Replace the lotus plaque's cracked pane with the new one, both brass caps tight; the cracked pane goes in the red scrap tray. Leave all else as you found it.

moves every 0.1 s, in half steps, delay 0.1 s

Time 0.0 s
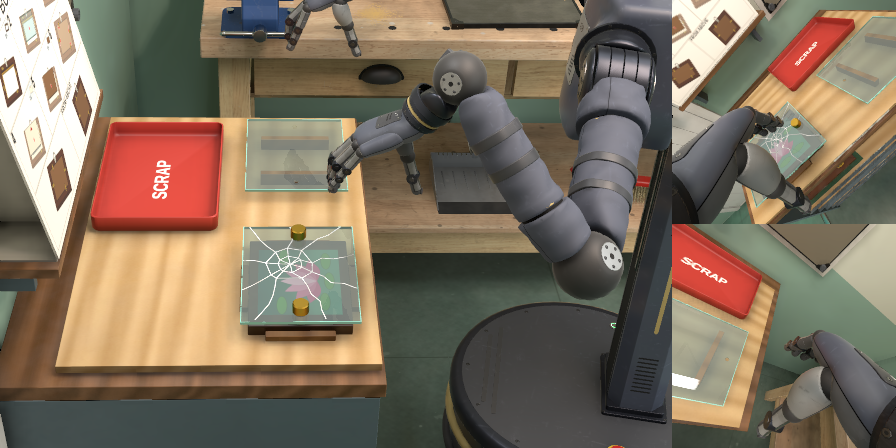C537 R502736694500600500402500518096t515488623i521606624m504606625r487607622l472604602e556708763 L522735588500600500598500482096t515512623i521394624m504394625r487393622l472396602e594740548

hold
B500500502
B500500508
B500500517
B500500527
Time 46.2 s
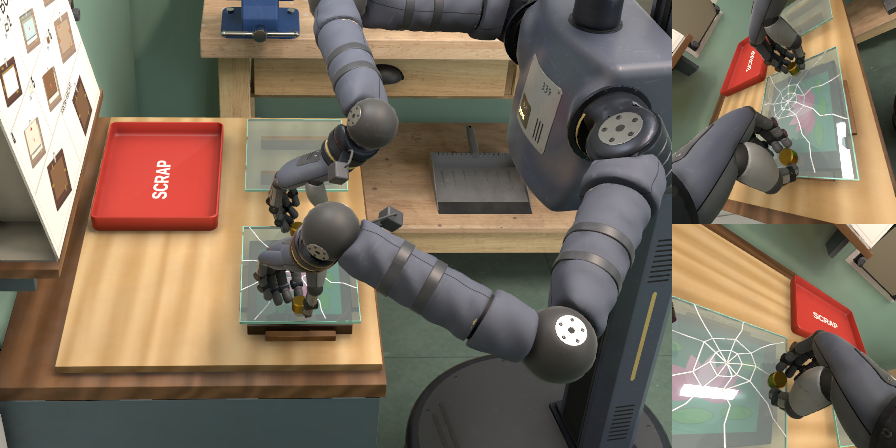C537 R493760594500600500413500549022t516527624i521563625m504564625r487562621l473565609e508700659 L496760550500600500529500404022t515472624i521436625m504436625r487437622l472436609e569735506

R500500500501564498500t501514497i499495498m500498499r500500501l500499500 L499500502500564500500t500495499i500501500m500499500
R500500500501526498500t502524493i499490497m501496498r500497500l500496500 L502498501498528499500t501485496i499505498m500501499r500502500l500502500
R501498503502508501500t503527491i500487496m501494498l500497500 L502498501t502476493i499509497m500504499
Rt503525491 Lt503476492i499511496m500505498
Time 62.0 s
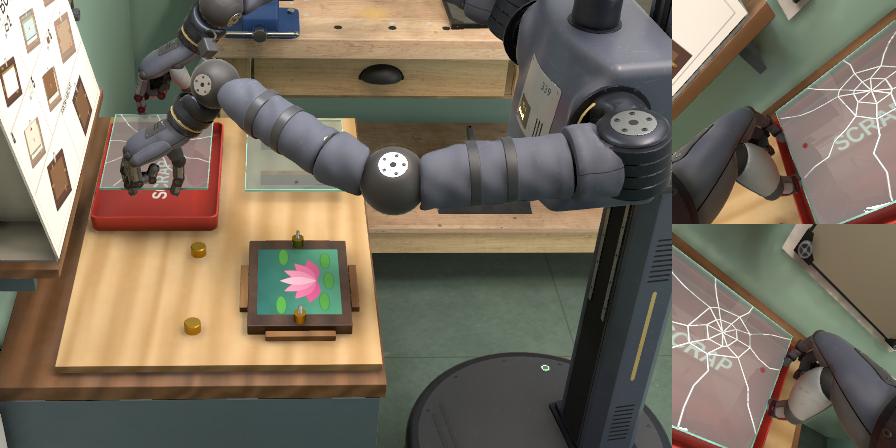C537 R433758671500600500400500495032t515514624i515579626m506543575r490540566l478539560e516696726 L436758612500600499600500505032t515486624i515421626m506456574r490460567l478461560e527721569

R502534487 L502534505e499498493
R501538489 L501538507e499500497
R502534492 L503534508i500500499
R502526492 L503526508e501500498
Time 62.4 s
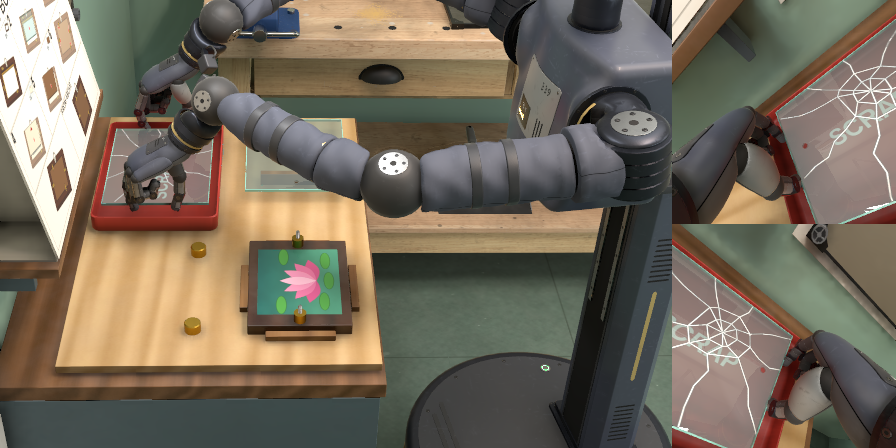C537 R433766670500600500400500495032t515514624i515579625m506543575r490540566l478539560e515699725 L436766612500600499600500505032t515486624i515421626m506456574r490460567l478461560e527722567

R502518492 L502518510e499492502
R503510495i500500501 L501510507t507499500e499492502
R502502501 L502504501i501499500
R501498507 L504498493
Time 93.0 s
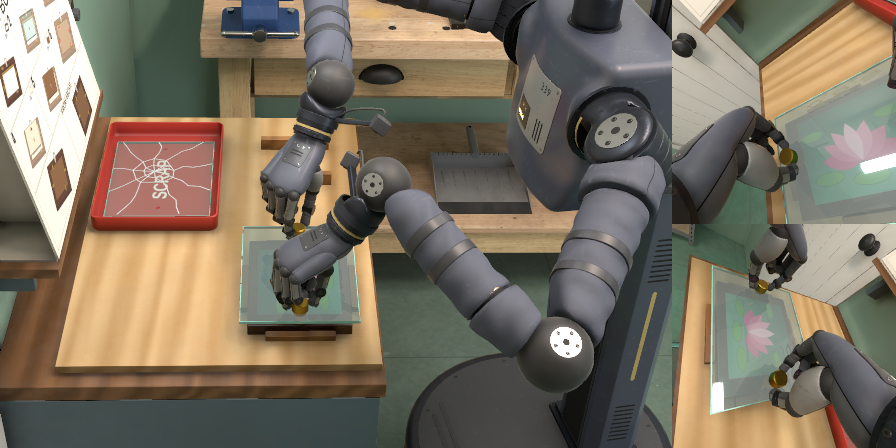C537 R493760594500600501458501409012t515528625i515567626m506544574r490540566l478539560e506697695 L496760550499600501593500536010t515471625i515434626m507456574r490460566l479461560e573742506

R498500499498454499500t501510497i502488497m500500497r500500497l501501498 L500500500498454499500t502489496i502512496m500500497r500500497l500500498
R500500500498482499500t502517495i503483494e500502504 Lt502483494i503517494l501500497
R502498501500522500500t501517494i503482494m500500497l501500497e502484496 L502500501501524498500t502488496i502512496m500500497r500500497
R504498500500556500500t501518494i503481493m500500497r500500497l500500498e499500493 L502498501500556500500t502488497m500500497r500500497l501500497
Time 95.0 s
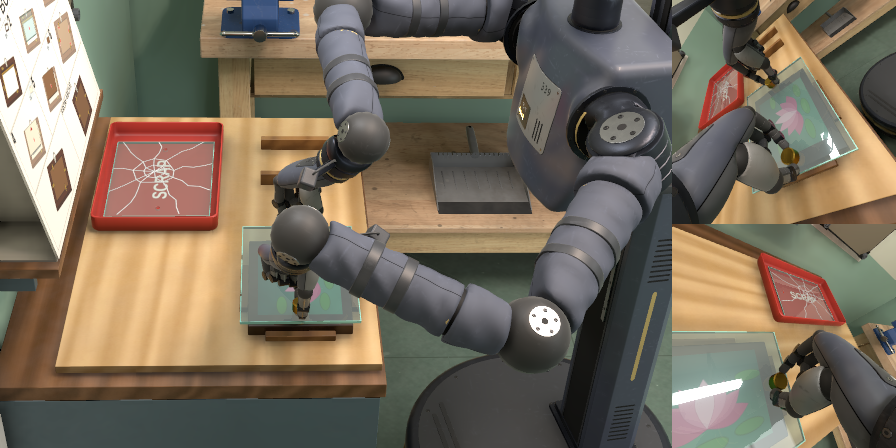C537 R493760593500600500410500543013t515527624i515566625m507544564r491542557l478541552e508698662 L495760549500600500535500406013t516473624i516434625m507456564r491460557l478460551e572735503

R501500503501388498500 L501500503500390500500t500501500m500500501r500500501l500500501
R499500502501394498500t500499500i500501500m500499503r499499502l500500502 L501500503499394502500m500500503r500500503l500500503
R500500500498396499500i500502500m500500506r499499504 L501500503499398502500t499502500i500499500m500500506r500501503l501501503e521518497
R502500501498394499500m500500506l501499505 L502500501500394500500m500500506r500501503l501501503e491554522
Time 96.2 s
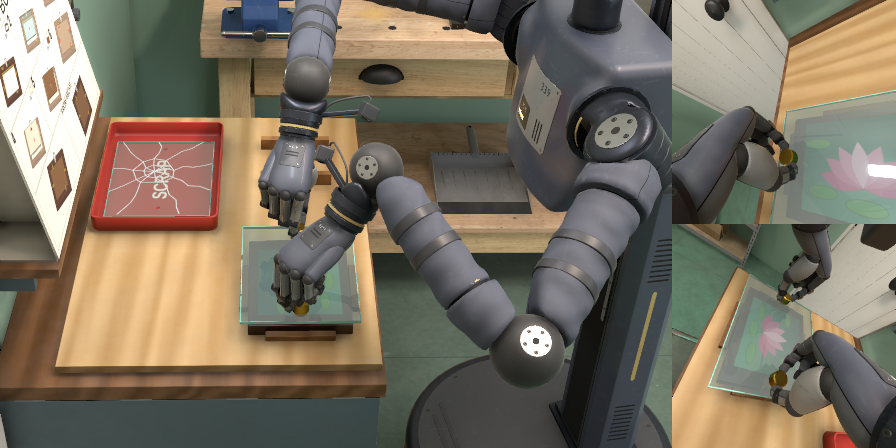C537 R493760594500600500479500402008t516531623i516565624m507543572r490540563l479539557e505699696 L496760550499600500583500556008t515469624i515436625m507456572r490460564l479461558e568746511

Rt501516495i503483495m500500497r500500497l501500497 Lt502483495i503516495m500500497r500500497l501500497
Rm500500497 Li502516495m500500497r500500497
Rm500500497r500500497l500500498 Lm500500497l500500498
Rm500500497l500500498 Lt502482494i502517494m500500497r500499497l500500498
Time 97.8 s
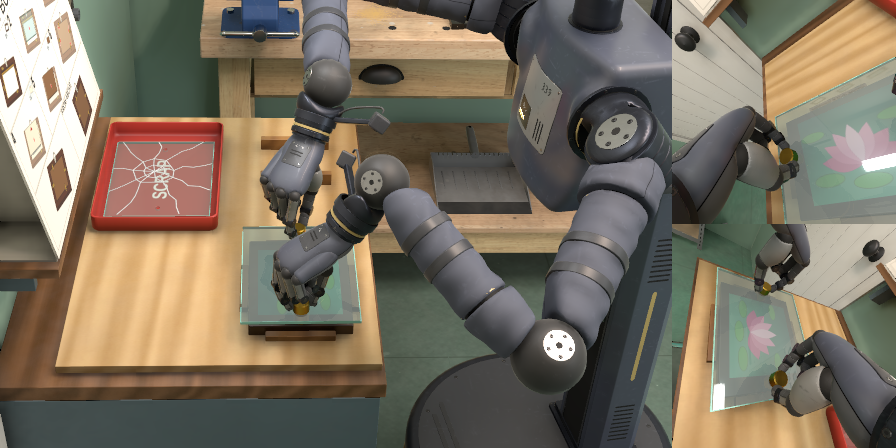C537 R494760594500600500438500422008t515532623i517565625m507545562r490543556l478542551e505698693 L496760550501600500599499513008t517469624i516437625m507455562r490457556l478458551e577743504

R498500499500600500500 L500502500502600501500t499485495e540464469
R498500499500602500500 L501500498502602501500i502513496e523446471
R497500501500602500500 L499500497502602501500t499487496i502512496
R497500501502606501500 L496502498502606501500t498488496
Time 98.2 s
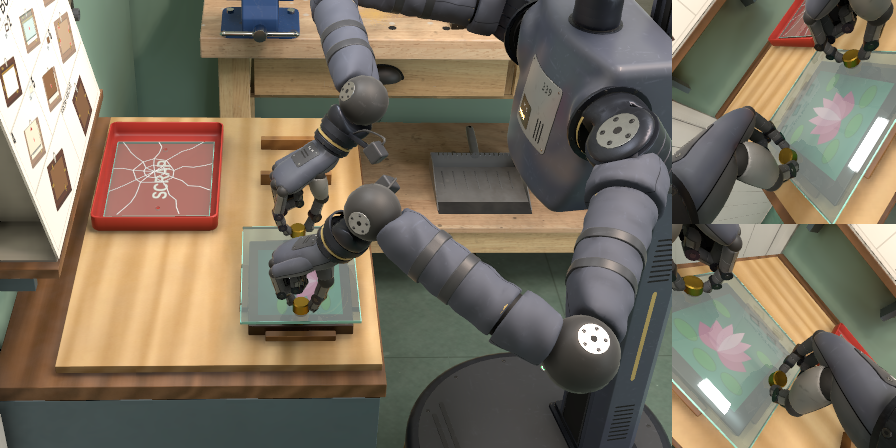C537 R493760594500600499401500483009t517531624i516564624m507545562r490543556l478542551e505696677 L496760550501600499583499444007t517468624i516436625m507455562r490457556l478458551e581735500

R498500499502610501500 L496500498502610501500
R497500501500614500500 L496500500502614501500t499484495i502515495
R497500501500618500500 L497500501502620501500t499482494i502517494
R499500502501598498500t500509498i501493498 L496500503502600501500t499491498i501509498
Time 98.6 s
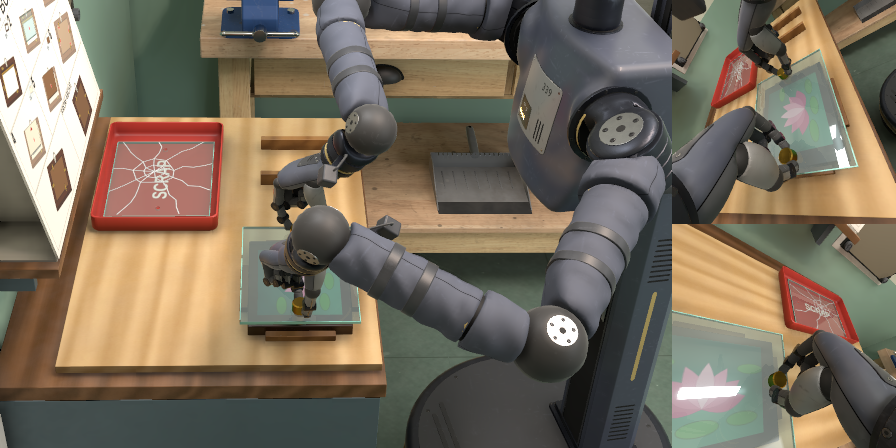C537 R494760593500600499421500561009t517530624i516563624m507545562r490543556l478542551e509700657 L496760549500600500515500401007t517468624i516437625m507455562r490457556l478458551e568736506

R499500502501556498500t500501500i500501500 L496500503500558500500t500501500i501500500
R498500504500494500500t501499500i500502500 L498500504500496500500t500502500i501498500e502494496
R498500504500432500500t501499500i500502500e485484548 L498500504500432500500t499503500i500497500
R499500502500394500500 L501500503500394500500i500497500
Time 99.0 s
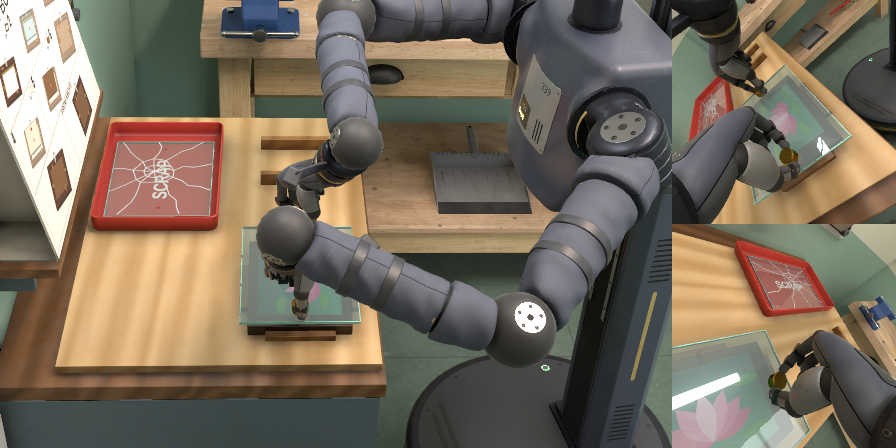C537 R493760593500600500423500563013t517527624i516565624m507545562r490543556l478542551e509700657 L495761549500600500513500401012t518471624i516434625m507455562r490457556l478458551e567735506

R499500502500384500500i500499500 L502498501500386500500
R501500503500386500500i500499500 L501498503500390500500t499502500i500499500m500501503r500501502l500501502
R501500503500390500500t500502499 L501498503502394501500t498503500i499499500m500501506r500501504l500501503
R501500503500394500500 L500500504502396501500r500503505l501502506e523522498
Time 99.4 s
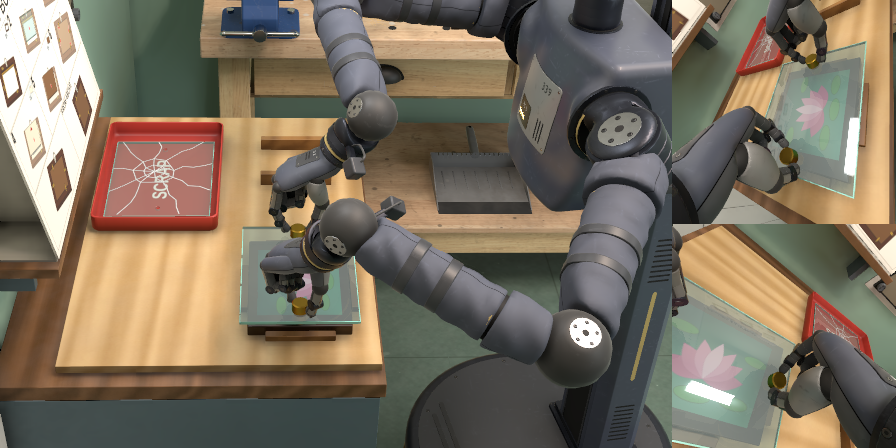C537 R493760594500600500401500487013t517527624i516565624m507545562r490543556l478542551e505696676 L496760549501600499581499441014t517473624i516432625m507456565r490458558l478459553e581734499

R502500501498392499500 L499500502500394500500m499500506r500501506e495560522
R502502501498388499500t498499500i500503501m500499505r500498505l500498504 L499500502500392500500t499499500m499500507r500501507l501501505e468562537
R500500500498396499500t498505499i500495499m499498511r500497509l501497508e506490564 L498500499500398500500t500495500i500503500
R500498500497412501500t500513497i502487497m500499507r500498506l501498505 L500498500500412500500t500495500
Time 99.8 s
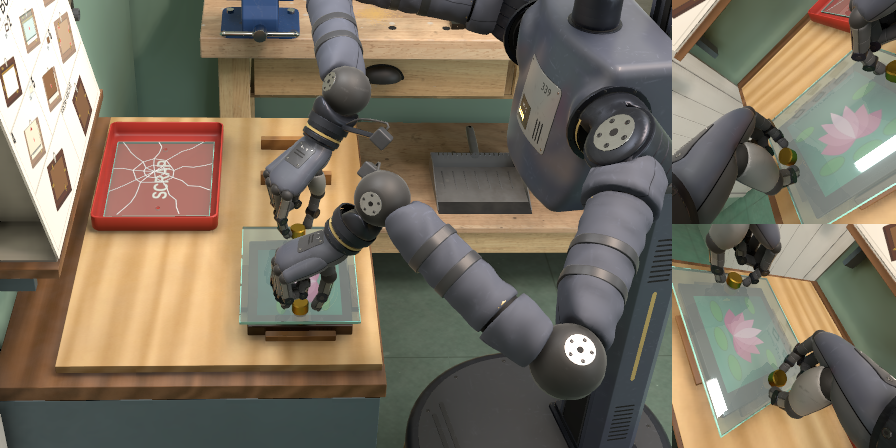C537 R493761594500600501437501422012t516529623i515567625m507544567r490541560l478540555e505696692 L495760550500600500599500512014t515473624i515432625m506457573r490460566l479461559e577744505

R501496498497422501500t501517495i502482494m500501500r500501499l501501499 L501500498500422500500i500504500l500500501
R503498499498436499500m500500497r500500497l501501497 L500500500498436499500t500501500i500501500
R501496498496460498500t501509498i502488497m500500497r500500497 L499500502498460499500t500494499i500506499m500500499r500500499l500500499
R500496500498494499500t500504500i501494499m500500497r500501497l500500498 L502500501499496497500t501486496i502512496m500500497r500500497l500500497
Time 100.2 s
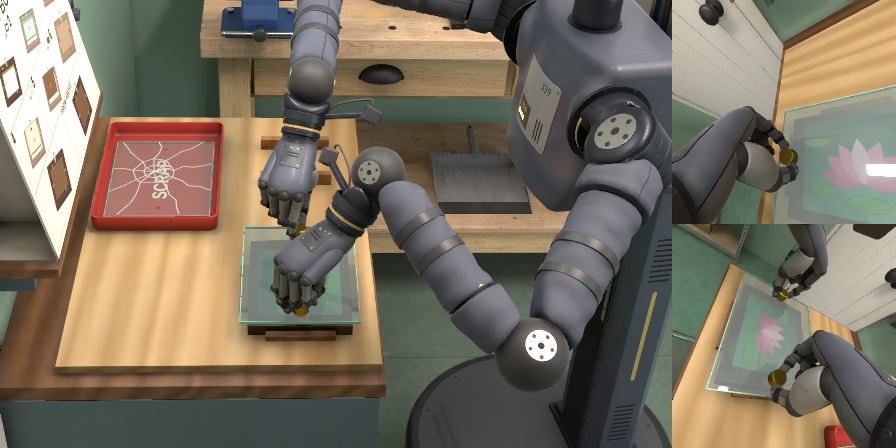C537 R493760594501600500477500403007t516532623i515564624m507544568r490541560l479540554e505699696 L495760550499600500584501554011t515471624i515435625m506457574r490460566l479461559e569747511

R503498499499534502500m500500497r500501497e502488501 L503500499499536497500t502480494i503517494l501500497
R504498500501560503500m500500497l500501498e498506495 L503500499498562499500t502482494m500500497r500500497
R502498501500574500500t500507498i501492498m500501498r500501498l500501498e495522484 L503498499500572500500t501481494i502517494m500500497r500500497l501499498
R500500500500586500500t502509497i501489497m500501498 L500498500500584500500t501482494m500500497l501499498
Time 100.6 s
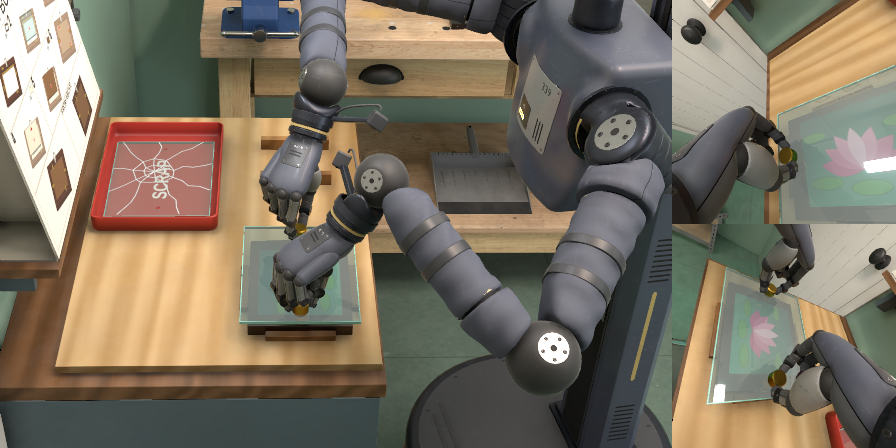C537 R493760594500600500444501417008t514531624i515565625m507544564r490542557l479541552e505700694 L496761550500600499598500521007t516469624i516437625m506457570r490460563l479461556e576745506

R500500500500596500500t503511497i502488497l500501499 L500498500500596500500m500500497r500500497l500500498
R501498498499602502500t503513496i502487496r499501499 L501498498502604501500m500500497r500500497l500500498e532452467
R499498497501606503500t503516495i502485495 L501498498503606499500e513448473
R498498499502608501500t503519494i502483495 L501498498503608499500t500482494m500500497r500499497l500499498
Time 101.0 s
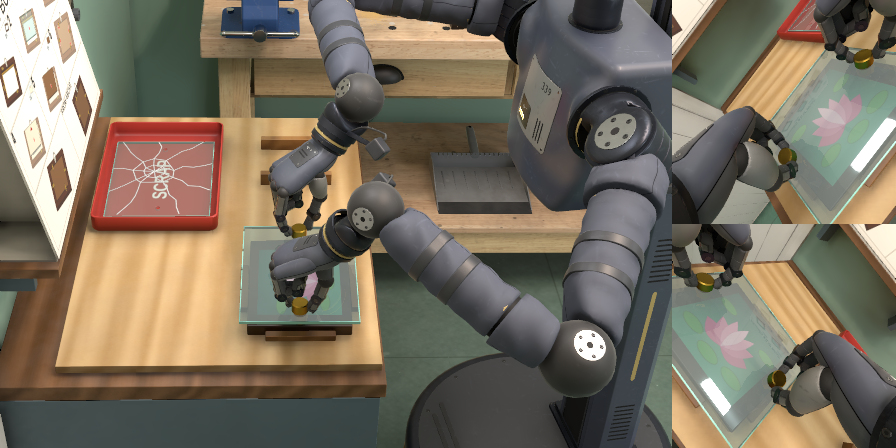C537 R493760594500600499403500476008t514531624i516563625m507545563r490543556l478542551e505699680 L496761550501600499587499451007t516469624i515437624m506456566r491460559l479460553e582737500

R498498499500610500500t504519494 L500498500502610501500
R498498499502612501500e518506402 L497498501502612501500
R498498499502618501500t505518494i503485495 L497498501500616500500m500499498r499499499l500499499
R498498499502612501500t504512497i502490497e526512412 L499498502500612500500t500487496i502512496m500499499
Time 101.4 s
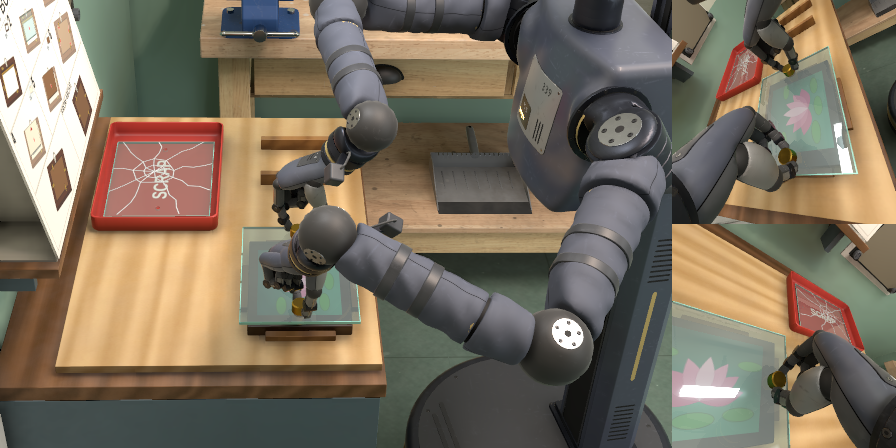C537 R494760594500600499416500554008t513530624i515562625m507545563r490543556l478542551e508701659 L496761549500600499523500403007t516469624i515437624m506456564r490459557l479459552e570737505

R497500501501574498500t501504499i500497499 L498498504500574500500t500496499i501503499m500500501r501500500
R497498501500522500500t500499500i499501500 L498498504500522500500t500501500i500499500m500501501r501501501l500501501
R497498501500456500500t501498500i499502500 L501498503498456499500t499502500i500497500
R497500501500406500500t502497500i500503500 L499498502498406499500t499502500i500497500
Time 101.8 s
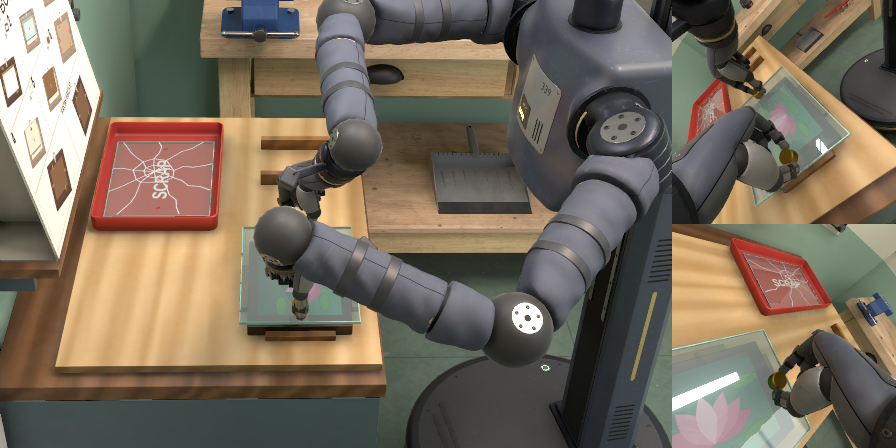C537 R493760593500600500427500569012t511528624i515564625m507545563r490543556l478542551e509701655 L496760549500600500505500400011t517472624i516436624m506456564r491460558l478459552e565736508

R500500504500388500500i500503500 L501498503500386500500
R501500503500386500500t501499500 L502500501502386501500
R502500501501390498500 L502500501502392501500i500501500
R502500501501396498500t501499500i500501500m500499505r500499502l500499501 L499500502500396500500t500501499i500501500m500500502r499500501l501500501e535508488
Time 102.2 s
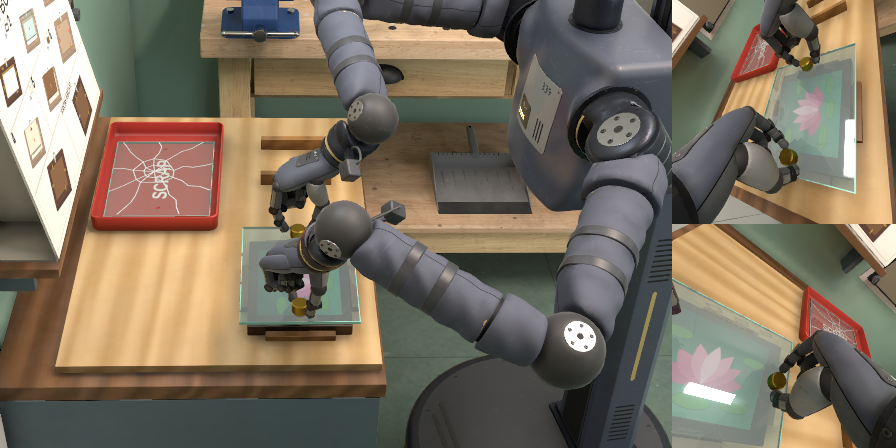C537 R493760594500600500400500494015t513526624i515567625m507545563r490543556l478542551e506696674 L496760549500600500576500435013t516473624i516433624m506457564r491460558l478460553e581736500

R499500502500396500500i500501500m500499506r500498506l501498505 L499500502500396500500t499502500i499499501m500500506r499500503l500500502e504542515
R499500502498392499500t501499500i500501500m500500506r500499504l500498504 L499500502500392500500m500500506r499500504e481554529
R499500502498396499500t501505500i500495500m500500508r500498508l501498507e505494574 L500500500500394500500t499497501i500503501m500500508r500500507l500501506
R500500500498410499500t501505500i500495500e507484548 L500498500500408500500i500505500
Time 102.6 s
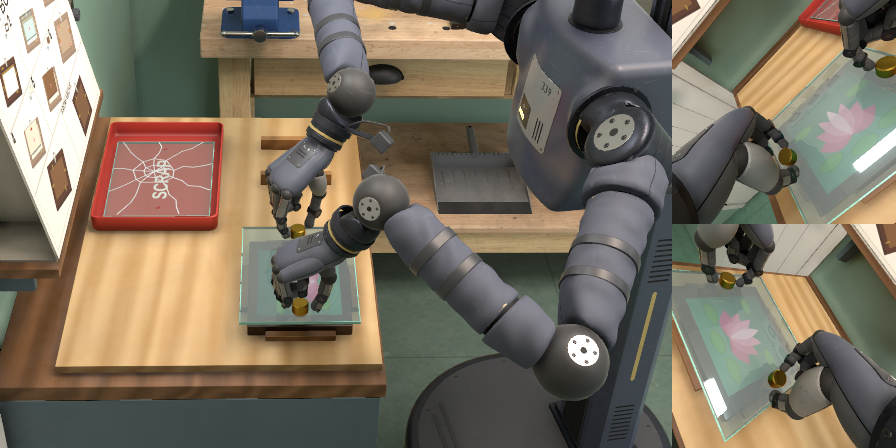C537 R493760594500600501433500426015t514526624i515568626m507544570r490541561l478539556e505696691 L496760550500600500600500506014t515474624i515433626m506457571r490460562l478460555e578744504

R498498499498422499500i500499500 L500500500500422500500t500498500i500503500
R498500499498430499500i501495499r500500501 L501502498498430499500t501492498i501508498m500499500r500499500l501500500
R500500500498450499500t501507498i502489497m500500498r500501498l500501499 L500500500498450499500t500498500i500503500m500499500r500500501l500500501
R500500500498478499500t502514495i503482494m500500497r500500497l501500497 L502500501498476499500t500499500i500503499
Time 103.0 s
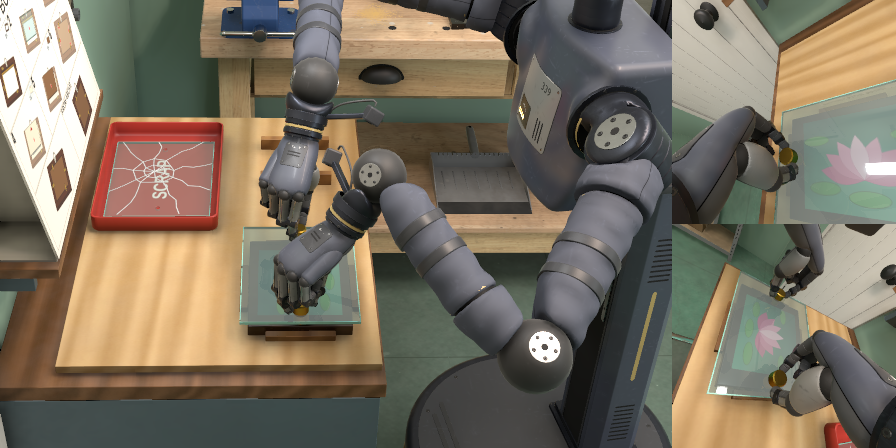C537 R493760594500600500475500403009t515530624i515565626m507544574r490540565l479539559e505698696 L495760550499600500585500552009t515471624i515436626m506456574r490459566l479461559e569747511

R502500501500516500500t502514495i503482494m500500497r500500497l501500497 L502498501498516499500t501493498i501508498m500500499r500500499l500500499
R504498502500550500500t501513496m500500497r500500497l501501497e500498496 L503498499501550498500t502488496i502512496m500500497r500500497l501500497
R504496500500568500500t501515495i502482494m500500497r500500497l501501497e496522491 L503498499501568498500t501490497i501510497
R503498499500580500500m500500497r500500497 L502498501500580500500t500492498m500500497r500500497l501500497
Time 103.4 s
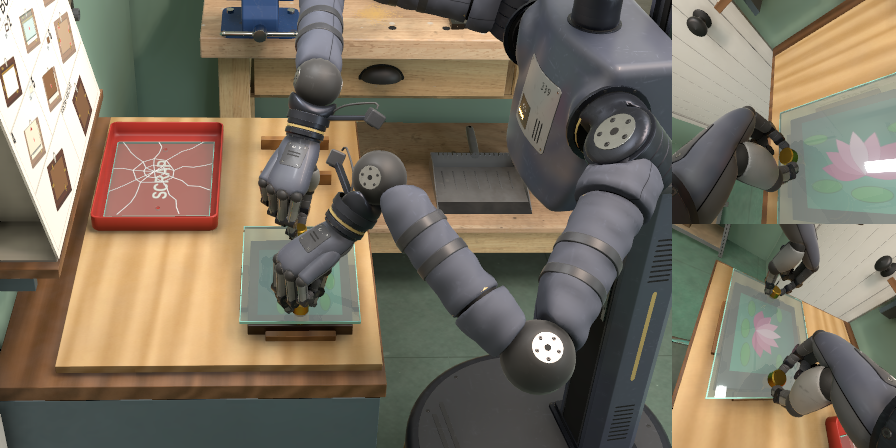C537 R493760594500600500450500413007t513532623i516564625m507544570r490540561l479540555e505699695 L496761549501600500596499528008t517469624i515436625m506456571r490460564l479461557e574746507

R500498500500592500500t504515495m500500497r500501497l500500498 L502498501500592500500t499490497i502512496m500500497r500500497
R501496498502600501500i503483494m500500497r500501497l500500498 L502498501502600501500t499488496i502513496m500500497l500500498e539472471
R501496498501606503500 L502498501502604501500m500500497r500500497l500500498e521452472
R499496497501608503500i503484495m500500497r500501498l500501498 L501498498502606501500t501485495i503515495m500500497l500500498e500456482
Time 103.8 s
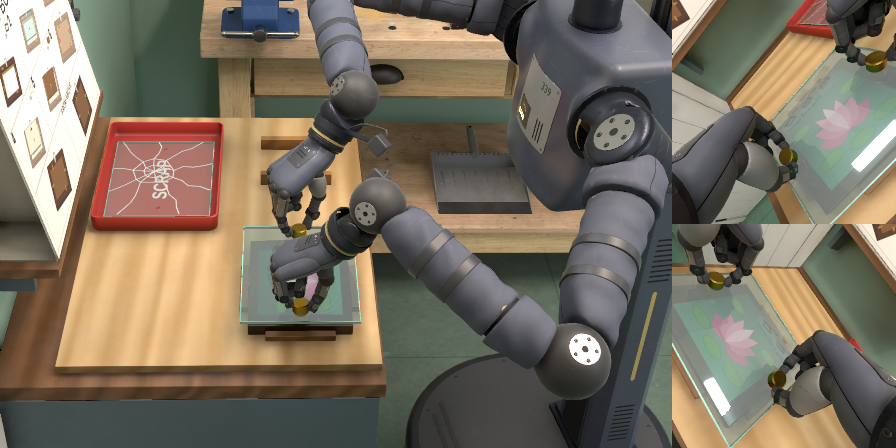C537 R494761594501600500406501466008t513530623i516562625m507544566r490541558l479540553e505698682 L496761550501600499591499459008t515470624i515437625m507456568r491460561l479461555e581739501

R499496497501610503500 L499498497502608501500i503516495m500500497r500500497l500499498
R498496499502612501500 L498498499502610501500t502484495m500500497l500499498
R498496499502614501500t505517495m500501498r500501499l500501499 L499498502500614500500t501483495i502516495m500500497r499499498
R498498499501620503500i501486495 L499498502500618500500t501484495
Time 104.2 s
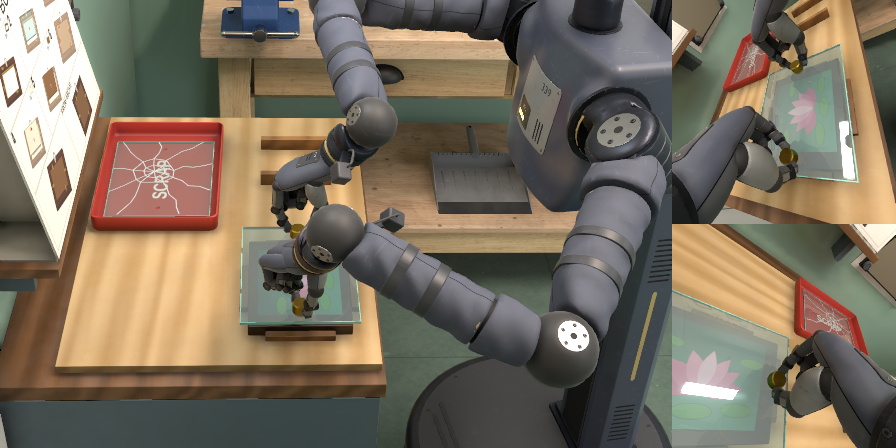C537 R494760594501600500410501544008t513530623i516562625m507544564r490542557l478541551e507700662 L496761549500600499534500406008t516470624i516437625m507456564r490460558l479460552e572737504

R498496499501596503500t503508498i501493498m500500499 L499496502500594500500t500492498i501507498m500499500r500499500
R498496499502552501500t501500500i500501500m500499501r500499501l500499501 L499496502500552500500t500500499i500499500m500500502r501501501l500500501
R497496501500488500500t501499500i501502500 L499498502498488499500t499501500i500498500
R497498501499428502500t501498500i500503500 L500498500498426499500t499502500i500497500
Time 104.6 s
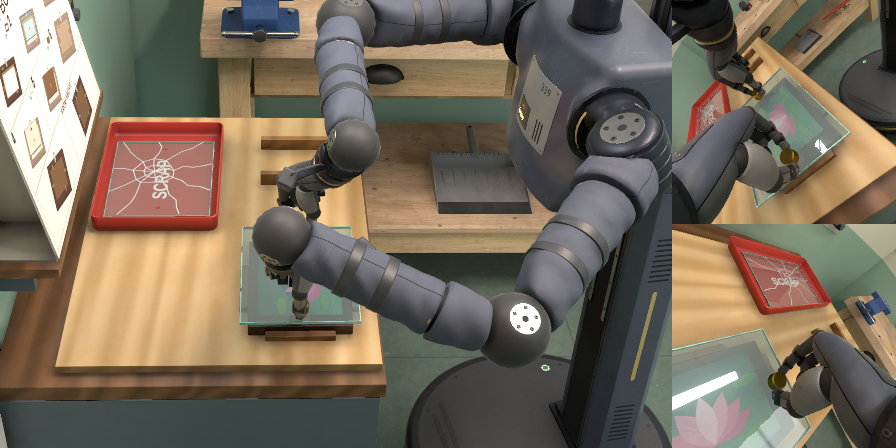C537 R493760593501600500432501574011t512528624i516564625m507544564r490541557l478541552e510703654 L495761550500600500497500400011t517472624i516436625m507456565r491460558l478460553e564736509

R499498502499394502500t501498500i500502500 L503498499498392499500t499502500i500497500
R501498503500386500500i500502500 L504498502500386500500e583494455
R501498503500388500500 L501500503499388502500i500498500m500500501r500500501l500501501
R499500502500392500500t501499500i500502500m500500505r500500502l500500502 L499502502499392502500m500501505r499500503l500501503e547506483
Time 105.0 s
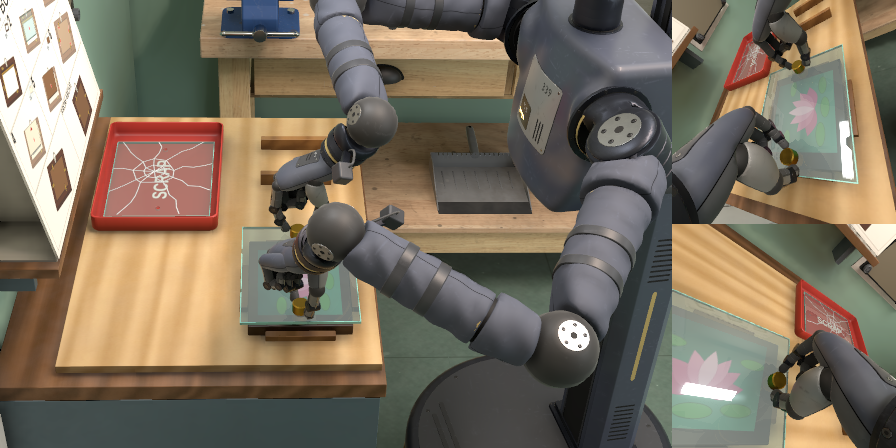C537 R493760594500600500400500503014t513527624i516566625m507544564r490541557l478541552e506697672 L496760549500600499570499428014t516474624i516433625m507456566r491460559l478460553e579736501

R500500500498394499500i499502500m499500506r500499506l501499503 L501500503502394501500t500501500m500500506r499500503l500501504e517544511
R500500500498392499500t501499500m499500506 L499500502502392501500i499499500m500500506r500501503e493552523
R500500500498390499500t501502501i499498501m499500506r500499507l501499506e503496582 L500500500500390500500t499497500i499503500m499500505r500499505l501500504
R499500502498402499500t501504501i499496501m500500505e508482560 L498498499500400500500t500496500i500504500
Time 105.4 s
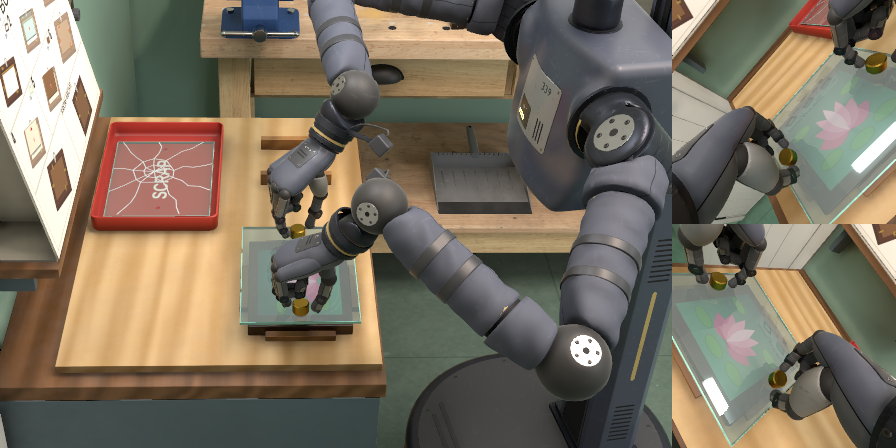C537 R494760594500600501428501431015t514526624i515568625m506543571r490540564l479539556e505697690 L496761550500600500600500498015t515474624i515432625m507456573r491461563l478461557e579744504

R497498501497418501500i500495500 L500498500500414500500i500505500
R498498499498426499500t501502500i501495499 L500502500498424499500t500499500i500502500
R498498499498442499500t501502500i501495499 L500500500498442499500t501493499i501508498m500500499r500500499l500500499
R500498500498466499500i500495499 L500500500499466497500t501486496i502515495m500500497r500500497l500500497
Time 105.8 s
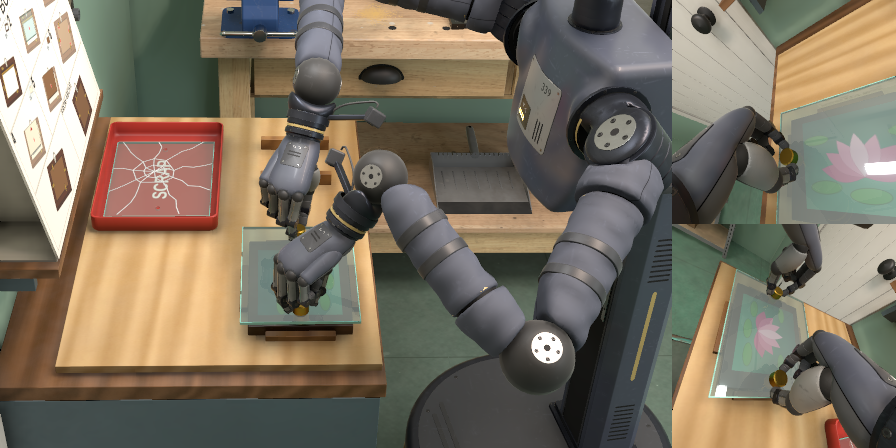C537 R493760594500600500473500404010t515530625i515566626m506543574r490540566l479539559e505698696 L495760550499600500586501551010t515471624i515436625m506457574r490460566l479461559e569747511

R502500501500486500500t500501500i500495499 L502500501499486497500t501484495i502515495
Ri501494499 Lm500500497r500500497
R502498501500498500500i501494499 Lt501484495i502516495m500500497r500500497l501499498
Ri501494499 Lt502484495m500500497l501499498
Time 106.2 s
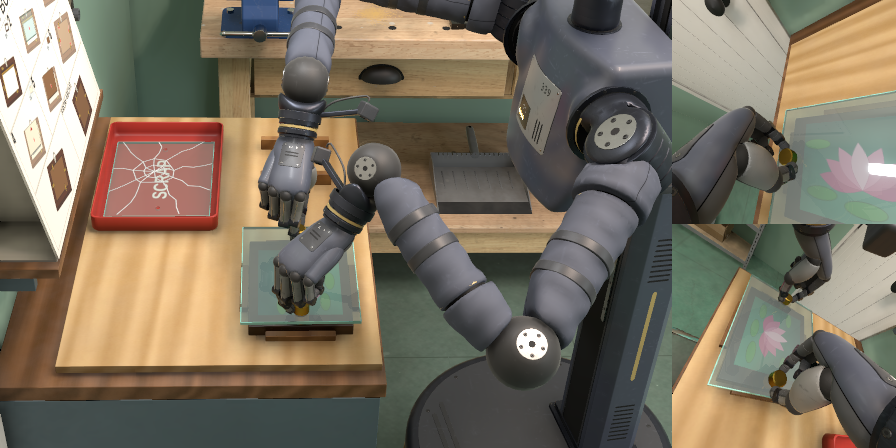C537 R493760594500600500480500402010t515530625i515566626m506543574r490540566l479539559e505700696 L495761550500600500583500556008t515470624i515437625m506457570r490460562l479460556e568747512

Ri501493498 Lt502483495m500500497r500500497l501499498
R502500501 Li503516495m500500497r500500497l500500498
R502500501500520500500t500501499i501492498 L503498499500518500500
R502500501500548500500e501488494 L503498499500546500500m500500497r500499497l500500498
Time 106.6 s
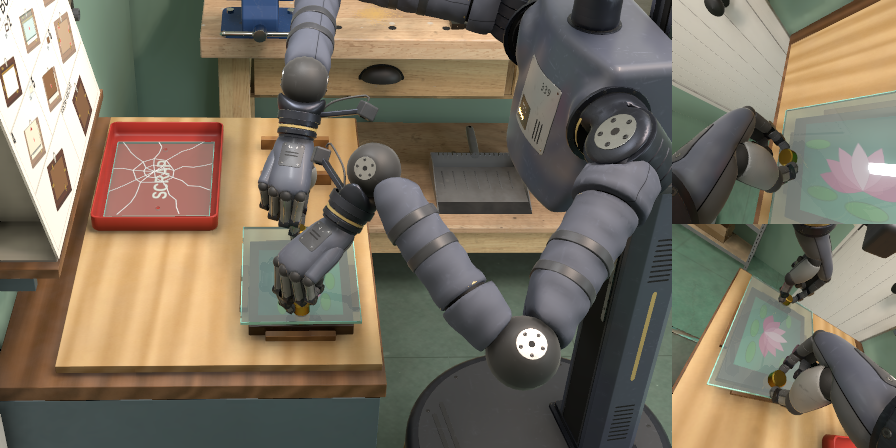C537 R493760594500600500475500403010t515530625i515565626m506543574r490540566l479539559e505699696 L495761550500600500585500552008t516470624i516438625m506456567r491460559l479460553e569747511

R502498501500566500500t500502499e498504490 L503498499500564500500t501484495i502514495m500500497l500499498
R502498501500576500500i500493498 L501498498500574500500t499487496i501513496
R499500502502588501500 L500498500500588500500t499488496i501512496m500499498r499499499l500499499
R500500500502598501500t501508498i501491497m500500498r500501498l500500499 L501498498502598501500
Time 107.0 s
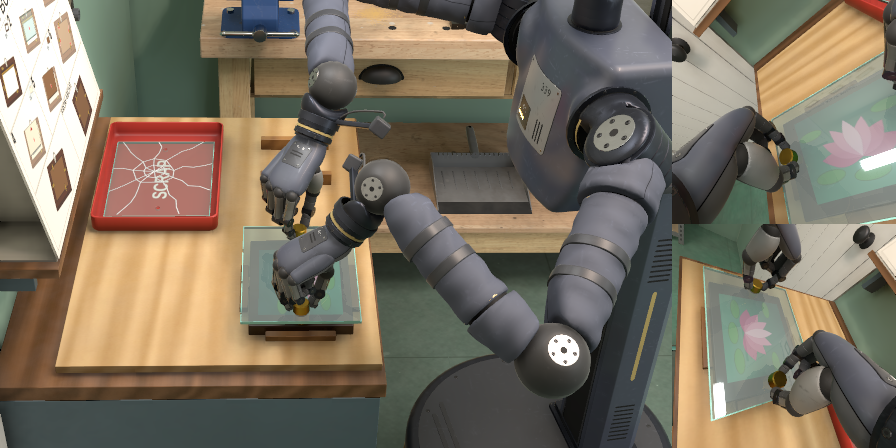C537 R493760594501600500429501430009t515529624i515563625m506543574r490540566l479539559e505698691 L496760550501600499600499501008t517470624i515437625m506456564r490459556l479459552e578744504

R500498500501604503500t501513496i502487496m500500497r500500497l500500497 L501498498502604501500t498488497i502511497m500499499r499498499e530458471
R500498500501606503500t502518495i503483495m500500497 L499498497502606501500i502512496e509450478
R500498500501608503500t503520494i503482494m500500497r500500497 L499498497502606501500t498487496i502513496
R500498500500610500500m500500497r500500497l501501498e512514405 L499498497502610501500t498488496i502512496
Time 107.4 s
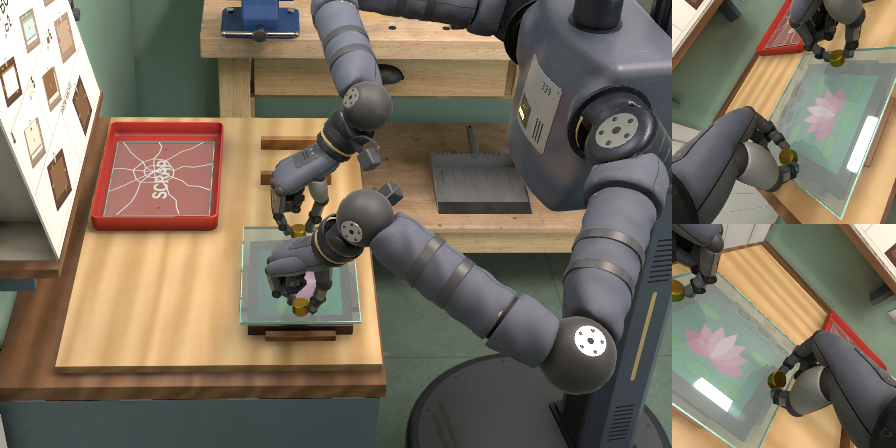C537 R493761594500600500400500499008t514530624i516562625m506544571r491540563l479539557e506697673 L496760550501600499573499432008t517469624i515437625m506455563r490457556l478458551e580737501

R500498500500612500500t503515496i502487496m500500497l501501498 L498498499502614501500
R498498499502616501500t502512497i501490497m500500497r500500497l501501498 L497498501503618499500
R500498500502604501500t502507498i501494498m500500499r500500499l500500499 L499498502503606499500t499493498i501507498
R499498502500564500500t501502500i500499500m500500501r500500501l500500501 L499498502502566501500t500499500i500501500
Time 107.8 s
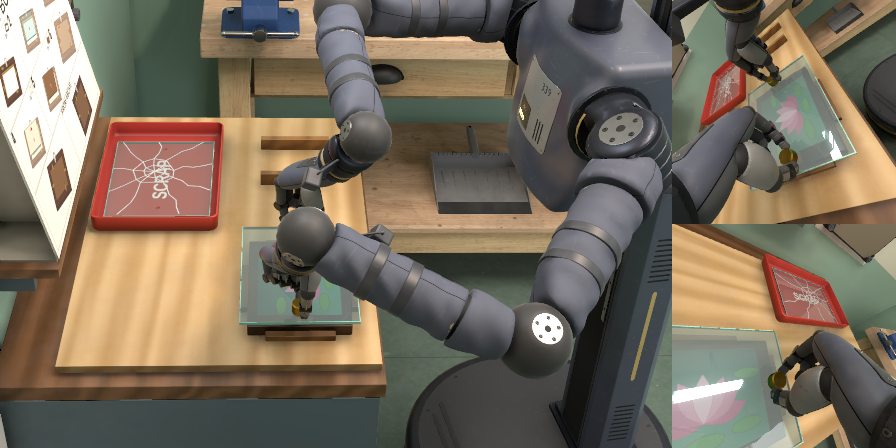C537 R494760593500600500430500572009t513529624i515562625m507544568r491540560l479540554e510702655 L496761549500600500501500400009t517470624i516437625m506455563r490457556l478458551e565737509

R499498502500508500500t501499500i500501500m500500502 L498498504500510500500t500501500i500499500
R497498501500444500500t501498500i500502500 L499498502498444499500t500502500i500497500
R497498501500400500500t501497500i500503500 L500498500498400499500t499503500i500496500e576504455
R499498502500386500500i500503500 L502498501500386500500
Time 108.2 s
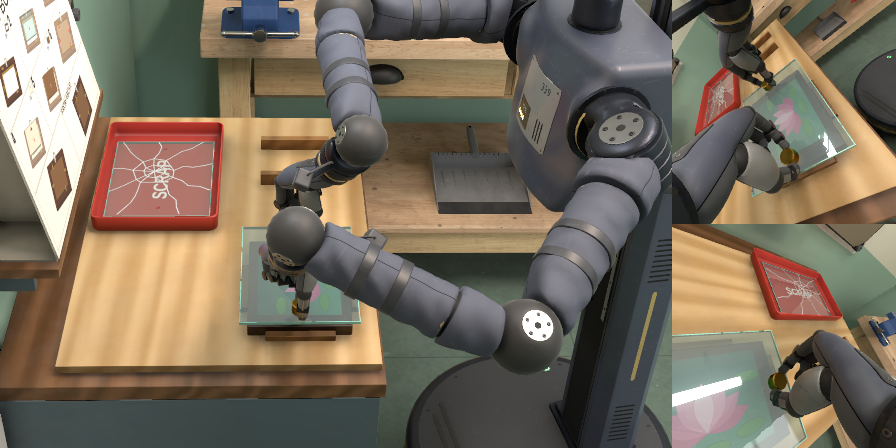C537 R493760593500600500413500549013t514526625i516564625m507544570r491540562l479540556e508699660 L495760549500600499529499404013t517472624i516433625m506455563r490457556l478458551e570737505

R501500503500388500500i500503500 L503498504502388501500m500500501
R502500501498390499500m500500501r500500501l500499501 L500500504502392501500t499501500i499499500m500501505r500501502l500500503
R502500501498392499500i500502500m500500502r500500502l500500502 L501500503500394500500m500502507r500502506l500501504e524530501
R502500501498392499500t501500500l500500502e497500595 L499500502500394500500m500502508r500501504l501503504e498554521
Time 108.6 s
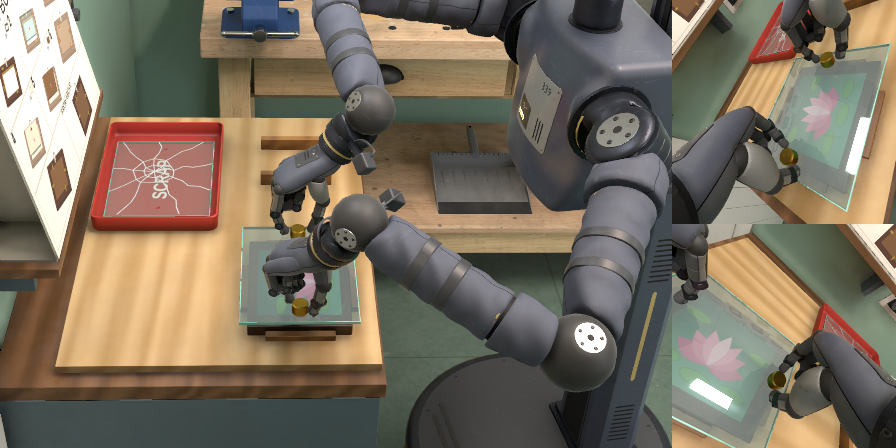C537 R493760594500600500404500471016t514525625i516567625m507544571r491540563l479540557e505696680 L496760549501600499589499454015t516474624i515432625m506457567r490458558l478459554e581738501

R499502502500394500500i499501500m500500502r500500502l500500502 L499500502502392501500t499501500m500500505r500501506l501502505
R499500502498400499500t501506500i500495500m500500503r499500503l500499502e504500567 L498498499499400502500t499496500i500505500m500499505r500501506l501501505
R500500500498414499500l500499502 L500500500500412500500
R498498499498422499500t500501500i500499500 L500500500500420500500i500505500
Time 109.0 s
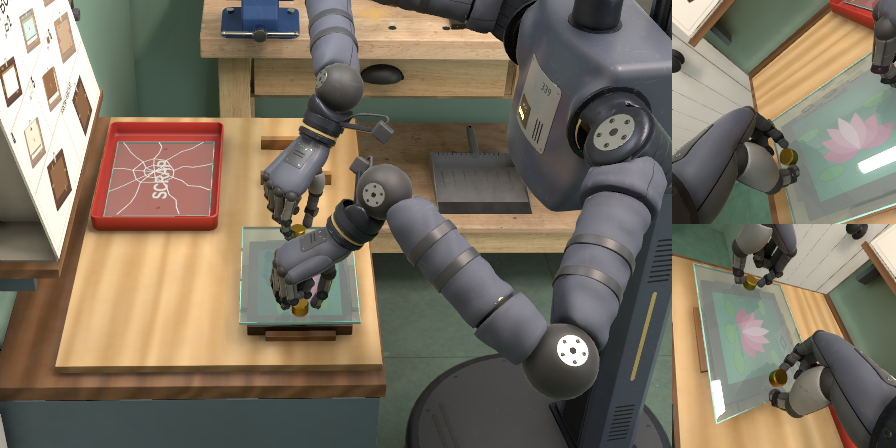C537 R494760594500600501447501415012t515529625i515567626m507543574r490540566l479539559e505696694 L495760550499600501597501524011t515472624i515434626m506457574r490460566l479461559e575745506

R499498497498434499500t500504498i500494498m499500500r500501499l501500500 L500502500499432497500t500497499i501504499
R500498500498456499500t501510497i502488496m500500497r500500497l501500497 L500500500499456497500t501490497i502511496m500500498r500500498l500500498
R499500502498488499500t501515495i502483495 L502500501499488497500t502483495i503517494m500500497r500500497
R502500501500528500500m500500497r500500497 L503498499498528499500t502481494i502518494m500500497l501500497
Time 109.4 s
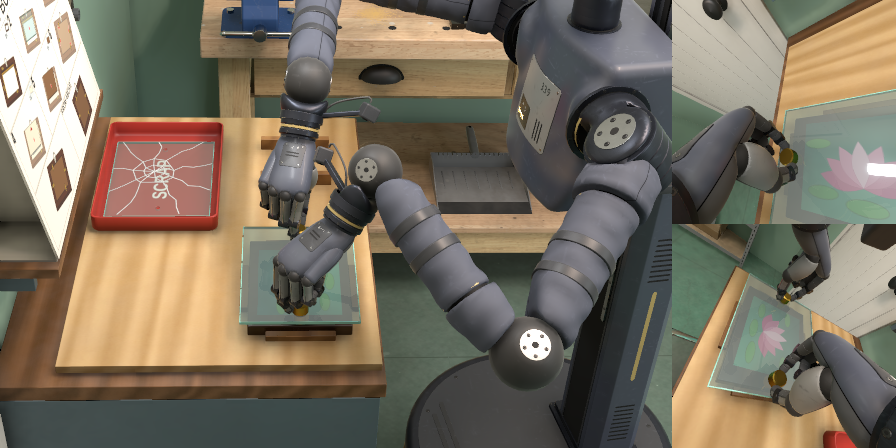C537 R493760594500600500476500403008t516531624i515565625m506544572r490540564l479539557e505700696 L495760550500600500584500554008t515470624i516437625m506456572r490460564l479461558e568747511

R504500500500558500500t500514496i502484495m500500497r500500497l501500497e498506495 L503498499500560500500m500500497r500500497l501499497
R503498499500572500500t501508498i502489497m500500497e495524484 L503498499500574500500t502484495i502515495m500500497r500500497
R500498500500586500500t502510498i502488497m500500497r500500497 L500498500500586500500t501483495i503518494m500500497l500500498
R500498500502596501500t503512497i502486496m500500497r500501497l500500498 L500498500500596500500m500500497r500500497l500500498
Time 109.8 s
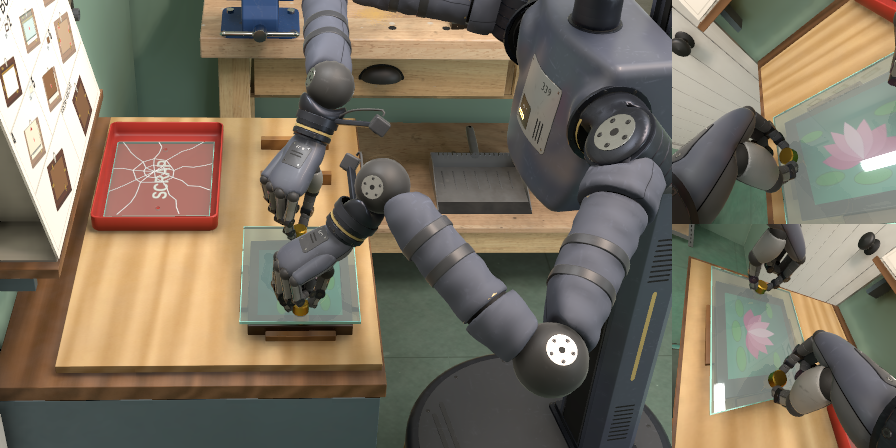C537 R493760594501600500433501426008t514531624i516564625m507544568r490540561l479539555e505701693 L496761550501600499600499506008t516469624i515437625m506456569r490460561l479460555e577744505

R501498498501602503500t503515495i502485495m500500497l500500498 L501498498502604501500m500500497l500500498e532466471
R501498498501606503500t504517494i503484494m500500497r500501497 L501498498502606501500m500500497r500499497l500499498e515450474
R498498499502608501500t504518494m500500497l500501498e506506400 L501498498502606501500
R498498499502610501500r500501498 L500498500502608501500t500484495m500500497r500499498l500499498
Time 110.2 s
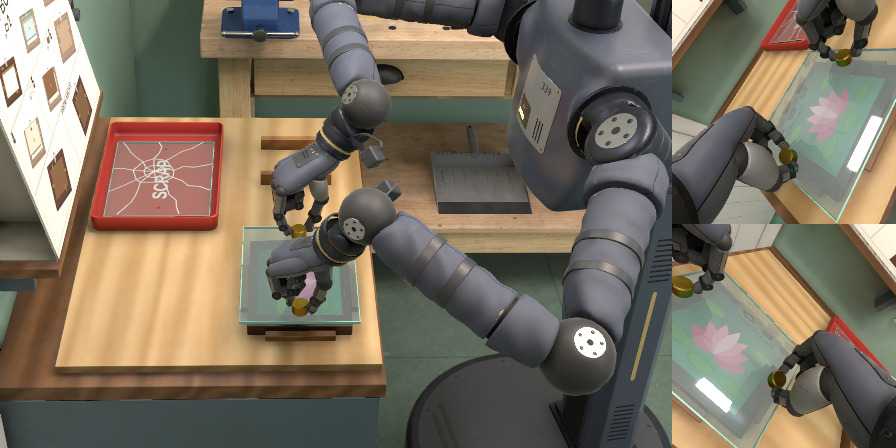C537 R493760594501600500400501493007t514531624i516563625m507544565r490541558l479539552e505700675 L496761549501600499577498436007t516469624i515436625m507456565r490459558l478459553e580737501

R501498498502612501500m500501498e520496398 L499498502504612502500
R498498499502616501500 L497498501502618501500
R498496499502614501500t505514496i501488496r500501500l500501500 L499498502502614501500t500488496i502513496m500499499r500499499
R497496501502578501500t502505499i500496499m500500501 L498496504501578498500t500496499i501504499m500500501r500499500
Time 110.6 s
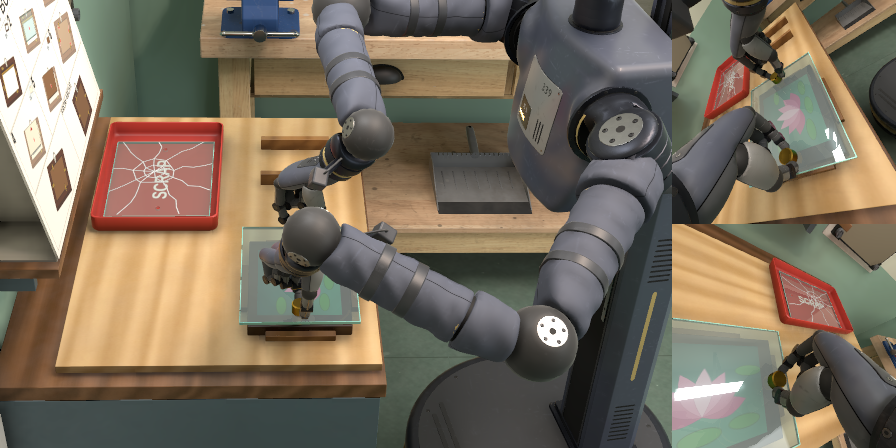C537 R494761594500600500427501568008t512531624i517563625m507545563r490541557l479540551e509702656 L496761549499600500505500400008t516469624i515437625m507456563r490459557l478459552e566737508

R497498501502530501500t501500500i500501500m500499501r500499500l500499500 L498496504501528498500t500501500i500499500r500500501
R497498501500464500500t501499500i500502500r500499500l500499500 L501498503500462500500t500501500i500497500r500501501l500500501
R497498501500410500500t502499500i501503500 L502500501497408501500t499502500i500496500
R498498504500386500500 L502500501498388499500e584500453
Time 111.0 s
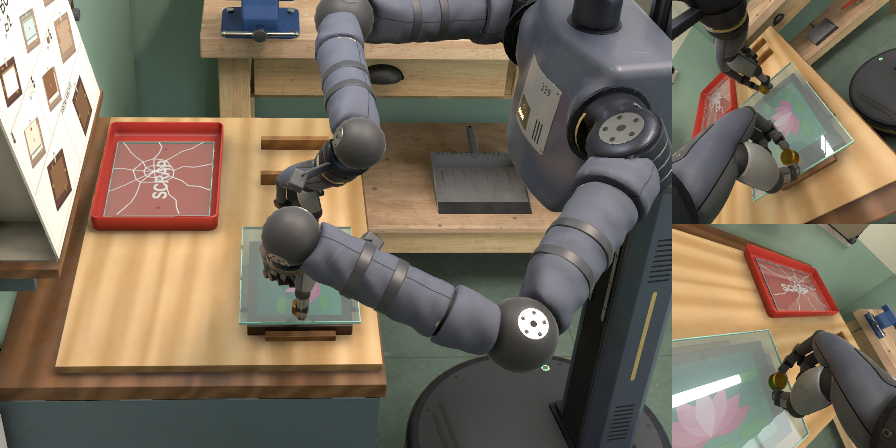C537 R493760593500600500416500555012t512527624i517565625m507544564r491541557l478540551e508700659 L496760549500600499523499403012t517472624i515434625m507456564r490459558l478459552e569738506

R500500504500386500500i500501500 L499498502502386501500
R501500503500388500500i500499500 L499500502502390501500t499502500m500500504r500500503l500500502
R502500501500392500500t500501499 L501500503500394500500i500499500m500500506r500501504l501503503e535520493
R500500500500392500500t500499499 L502500501500392500500m500501507l501502504e504552518
